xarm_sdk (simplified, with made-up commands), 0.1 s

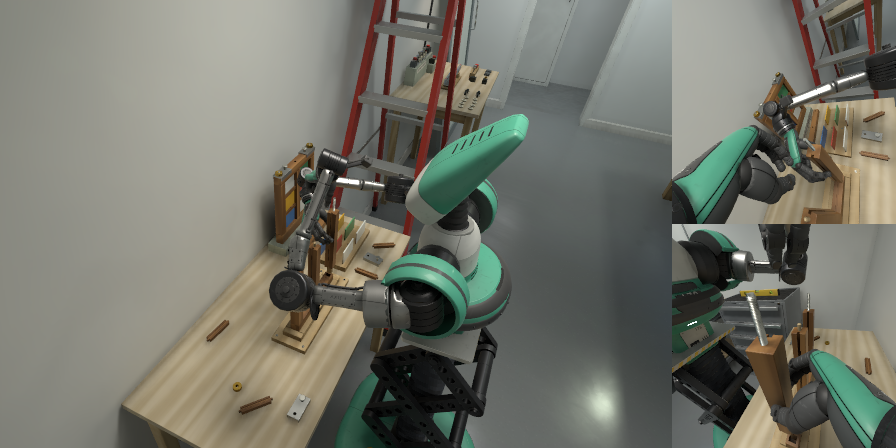R 402 -111 241, -70 0 -72, -5 100 5, 25, tips 14 26 124, 23 66 125, 6 66 126, -10 43 56, -22 42 51. L 402 -58 419, -3 -3 -100, -70 72 0, 9, tips 15 -35 124, 24 -59 125, 6 -59 125, -10 -40 66, -21 -39 59. Base. Camera -33 886 1158, 30 -72 -62, -90 -43 5
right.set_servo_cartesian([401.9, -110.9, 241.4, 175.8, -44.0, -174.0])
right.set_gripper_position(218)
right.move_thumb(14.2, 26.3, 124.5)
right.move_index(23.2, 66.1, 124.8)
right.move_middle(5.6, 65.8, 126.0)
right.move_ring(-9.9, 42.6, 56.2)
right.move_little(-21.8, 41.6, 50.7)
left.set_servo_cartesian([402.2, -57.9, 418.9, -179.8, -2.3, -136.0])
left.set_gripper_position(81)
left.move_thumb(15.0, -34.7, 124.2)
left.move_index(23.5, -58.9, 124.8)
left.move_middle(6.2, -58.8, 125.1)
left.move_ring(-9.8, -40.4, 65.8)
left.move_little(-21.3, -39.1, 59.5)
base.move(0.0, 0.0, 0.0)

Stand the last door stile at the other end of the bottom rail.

right.set_servo_cartesian([405.9, -109.9, 227.3, 177.8, -45.1, -176.9])
right.set_gripper_position(88)
right.move_thumb(15.3, 47.2, 118.6)
right.move_index(22.3, 57.7, 122.5)
right.move_middle(5.3, 54.0, 121.6)
right.move_ring(-10.0, 42.8, 56.0)
right.move_little(-21.5, 41.7, 50.6)
left.set_servo_cartesian([401.9, -101.7, 417.5, -179.4, -0.5, -131.0])
left.set_gripper_position(84)
left.move_thumb(14.9, -34.4, 124.8)
left.move_middle(6.2, -59.1, 125.8)
left.move_ring(-9.7, -39.6, 65.6)
left.move_little(-20.7, -38.8, 59.0)
base.move(0.1, 0.0, 0.0)
